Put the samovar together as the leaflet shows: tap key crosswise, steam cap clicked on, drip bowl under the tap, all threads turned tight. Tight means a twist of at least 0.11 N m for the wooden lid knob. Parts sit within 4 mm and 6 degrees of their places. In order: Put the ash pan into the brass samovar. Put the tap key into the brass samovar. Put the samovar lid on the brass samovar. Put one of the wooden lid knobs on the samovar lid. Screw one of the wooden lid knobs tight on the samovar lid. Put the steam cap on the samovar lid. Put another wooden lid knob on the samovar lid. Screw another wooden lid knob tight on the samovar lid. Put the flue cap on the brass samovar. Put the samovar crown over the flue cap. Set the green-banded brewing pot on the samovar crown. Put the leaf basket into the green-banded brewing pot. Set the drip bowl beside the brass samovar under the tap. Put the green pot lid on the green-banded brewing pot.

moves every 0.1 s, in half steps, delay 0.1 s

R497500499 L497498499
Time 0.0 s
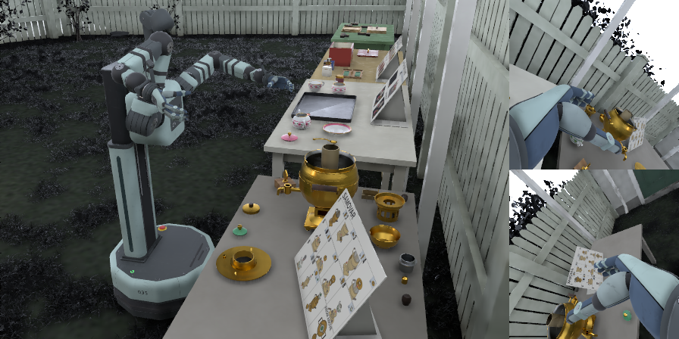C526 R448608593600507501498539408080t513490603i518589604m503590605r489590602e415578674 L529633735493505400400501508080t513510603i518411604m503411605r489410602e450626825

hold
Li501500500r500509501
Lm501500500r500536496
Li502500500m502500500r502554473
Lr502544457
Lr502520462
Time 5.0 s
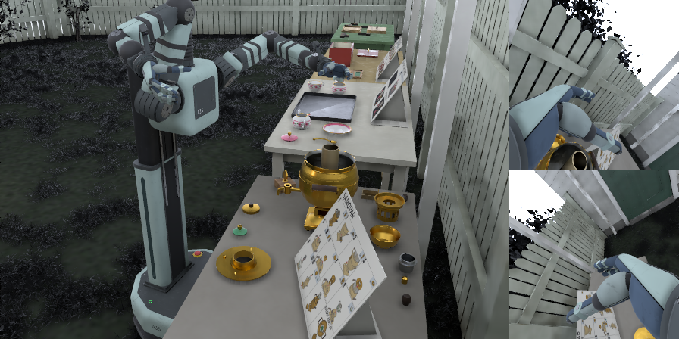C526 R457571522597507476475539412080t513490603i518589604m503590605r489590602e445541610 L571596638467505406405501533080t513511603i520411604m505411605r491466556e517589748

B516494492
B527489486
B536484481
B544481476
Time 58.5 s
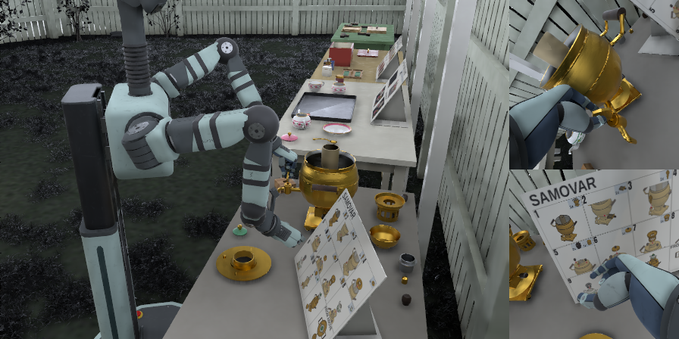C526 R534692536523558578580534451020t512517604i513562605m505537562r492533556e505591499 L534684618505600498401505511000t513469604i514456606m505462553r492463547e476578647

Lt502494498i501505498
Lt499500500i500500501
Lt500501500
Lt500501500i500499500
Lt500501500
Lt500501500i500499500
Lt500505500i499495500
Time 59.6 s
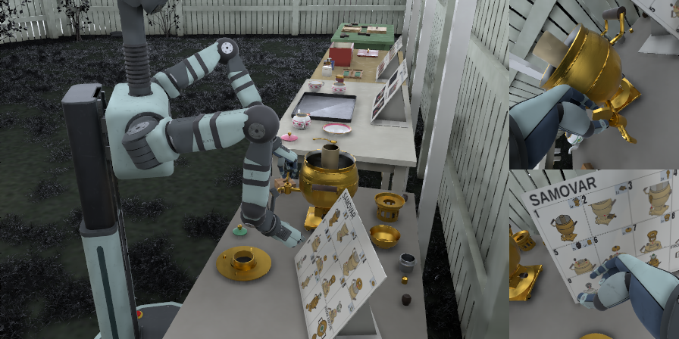C526 R534692536523558578580534451020t512517604i513562605m505537562r492533556e505591499 L534684618505600498401505511011t512478605i513446606m505462556r492464550e476578647

Lt500499500m500501503r500501504
Lm500501503r500501504
Lm500500502
hold
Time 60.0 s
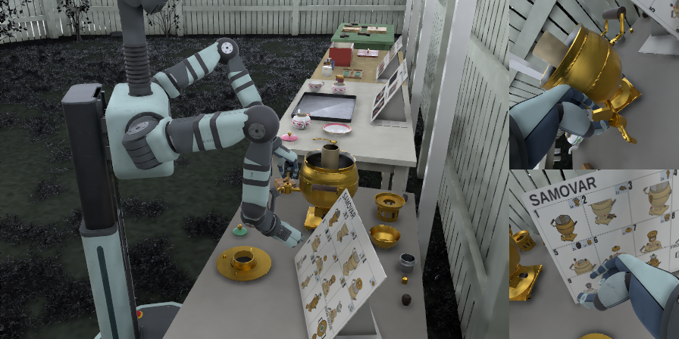C526 R535692536523558578580534451020t512517604i513562605m505537562r492533556e505591499 L534684618505600498401505511011t512478605i512444606m505464561r492466554e476578647

hold
L497490499
L497478499
L497466499
L496460500
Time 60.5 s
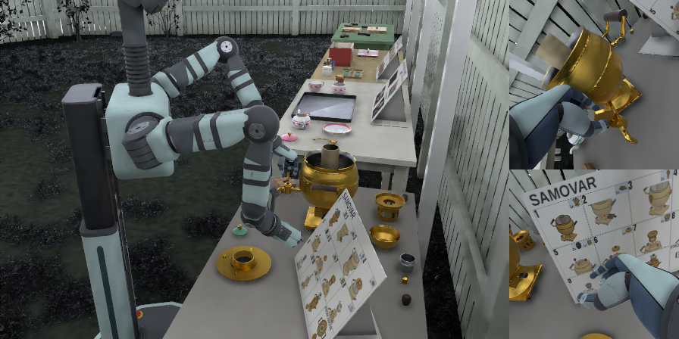C526 R535692536523558578580534451020t512517604i513562605m505537562r492533556e505591499 L534682618505600498401505511011t512477605i512443606m505464562r492466556e475577647

L497458502
L497460502e481478507
L497476502
hold
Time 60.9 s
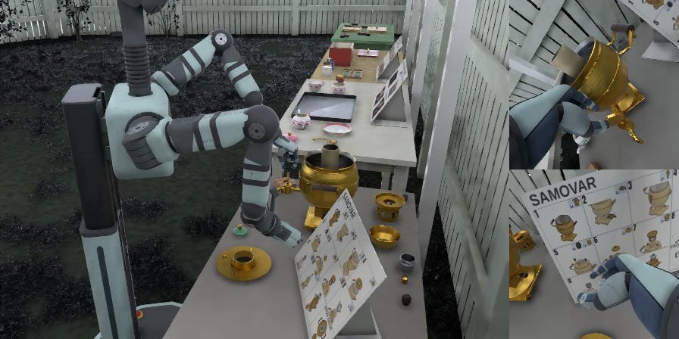C526 R534692536523558578580534451020t512517604i513562605m505537562r492533556e505591499 L533674618505600498401505511011t512477605i512444606m505464562r492466556e471571647

L497498499
hold
L496498498500502500500t500501500
L485496483497508499500t500504500i500497500
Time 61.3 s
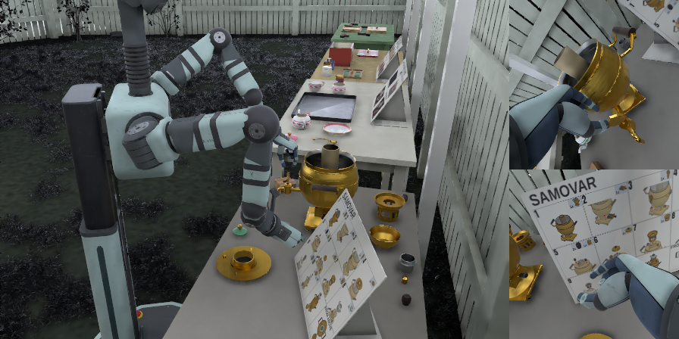C526 R535692536523558578580534451020t512517604i513562605m505537562r492533556e505591499 L533673618505600498401505511011t512477605i512444606m505464562r492466556e470570648

L472494466494514501500t500508500i500493500
L456492448490522504500t500510500i500490500
L446492432488528503500t500511500i500489500
L443492427487532501500t500511500i500489500
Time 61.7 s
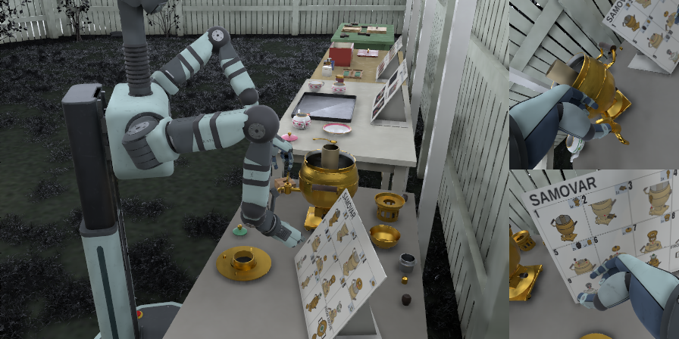C526 R534692536523558578580534451020t512517604i513562605m505537562r492533556e505591499 L526672610503600492403504523023t512486605i512435606m505464562r492466556e469569649

L443494427488532503500t500510500i500491500
L448504431488532503500i500494499
L453518435486528504500
L461534442486506504500
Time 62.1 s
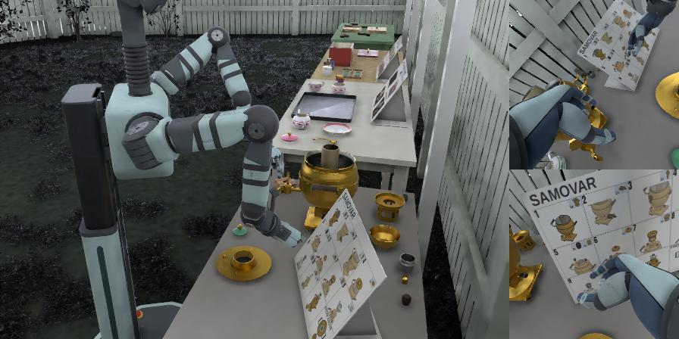C526 R534692536523558578580534451020t512517604i513562605m505537562r492533556e505591499 L514672594498599483411506545039t512496605i512425606m505464562r492466556e469570650

L470548448488484503500
L479564454489472502500
L484576458490470504500
L486582462490468504500
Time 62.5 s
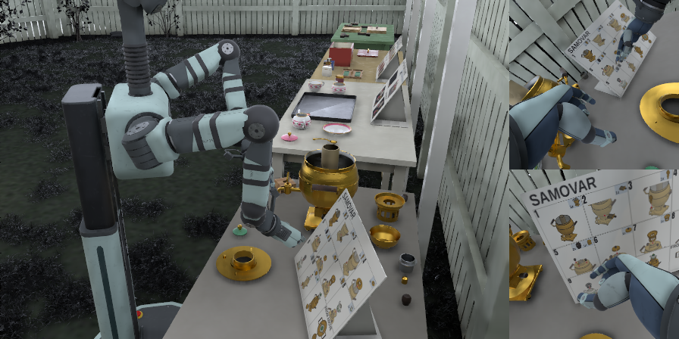C526 R534692536523558578580534451020t512517604i513562605m505537562r492533556e505591499 L508686582498596473405507531041t512497605i512424605m505464562r492466556e480584643

L487584464489468502500e542600462
L486584462489468502500e534600464
L484578463489468502500e524602464
L477560460489468502500
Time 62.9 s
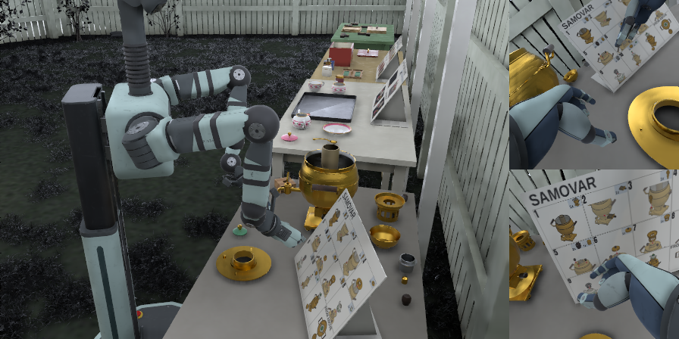C526 R535692536523558578580534451020t512517604i513562605m505537562r492533556e506591499 L506702574502594466401506510041t512497605i512424605m505464562r492466556e486600637

L470542460489468502500
L465522458487468501500
L457506458484470501500
L454496460486470500500
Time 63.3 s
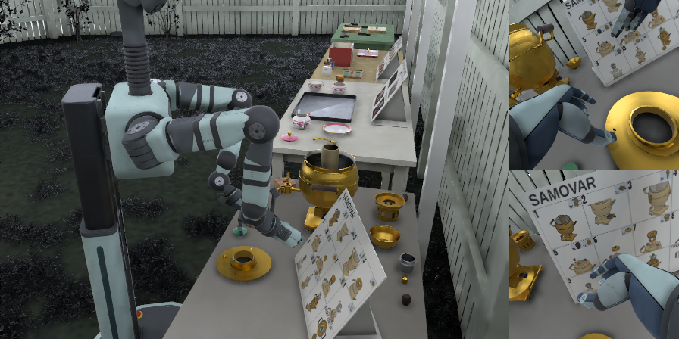C526 R535692536523558578580534451020t512517604i513562605m505537562r492533556e506591499 L500710565510591459401504485041t512497605i512424605m505464562r492466556e488619632

L454490460486472500500e448632523
L461492468488476500500e449614513
L471494476490482499500e460576499
L484496486494490499500e480536494
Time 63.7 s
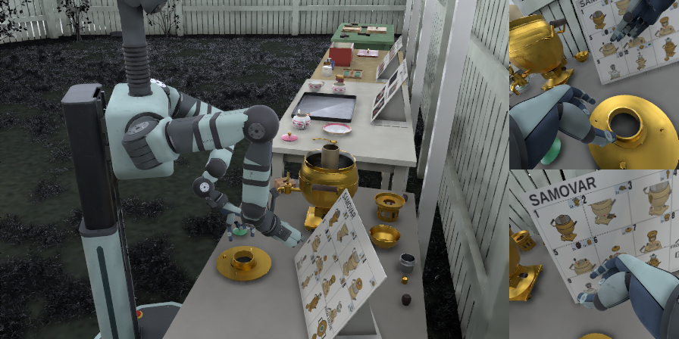C526 R534692536523558578580534451020t512517604i513562605m505537562r492533556e505591499 L491708557519586452406501465041t512497605i512424605m505464562r492466556e476648635

Le492508495
L497498499
hold
hold
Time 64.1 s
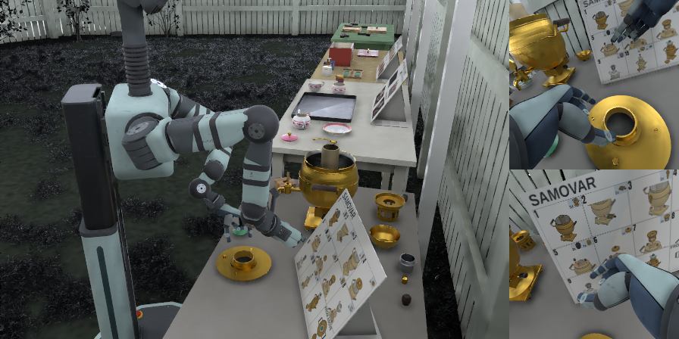C526 R535692536523558578580534451020t512517604i513562605m505537562r492533556e505591499 L491708556520586452407501463041t512497605i512424605m505464562r492466556e476650635

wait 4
Lm500500501
Lt500503500i502496501m499499510
Lt500508500i505492501m498488530
Lt500511499i505491500m499469539
Lt500510498i506492498m501451530
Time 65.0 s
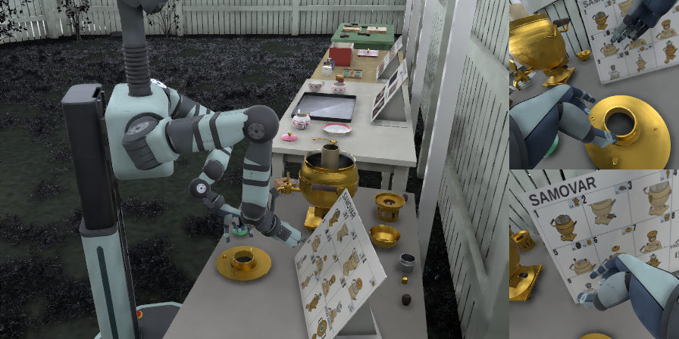C526 R534692536523558578580534451020t512517604i513562605m505537562r492533556e505591499 L491708556519586452407501464047t512501605i514419606m505463575r492466556e476650635

Lm501463515
Li502497499m501477502
Lm501490499
hold
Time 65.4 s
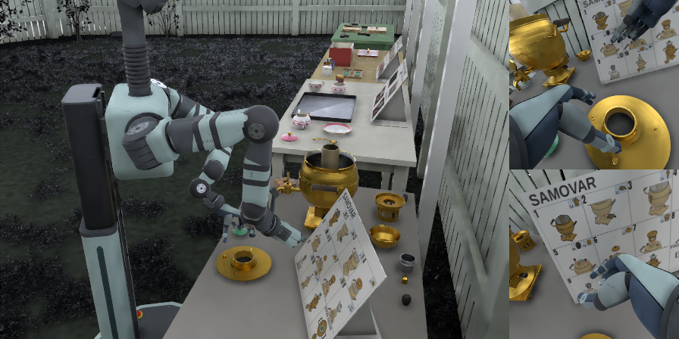C526 R535692536523558578580534451020t512517604i513562605m505537562r492533556e505591499 L491708556519586452407501464080t512510603i520414605m505416606r492466556e476650635

hold
Lm500499500
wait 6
L500510496
L503522489
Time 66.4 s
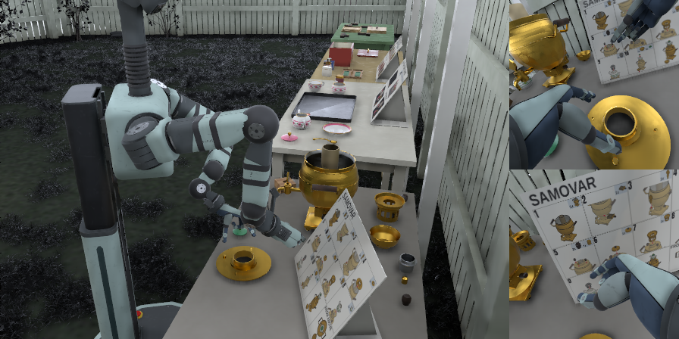C526 R535692536523558578580534451020t512517604i513562605m505537562r492533556e505591499 L491708556519586452407501464080t512511603i520412605m506411605r492466556e476650635

L507532481
L510538478
L509536480
L507532484
